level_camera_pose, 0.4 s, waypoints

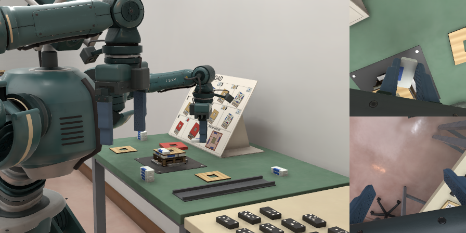R -91 183 858, 0 100 0, 39 0 92, 110. L 94 363 1588, 0 100 0, -17 0 -99, 25. Base. Camera 456, 0 18 98, 100 0 0
R477546465500600500539500592110 L523591647500600500483500401025 B500500500

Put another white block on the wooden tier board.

L505593655499600500421500439016 B500500499
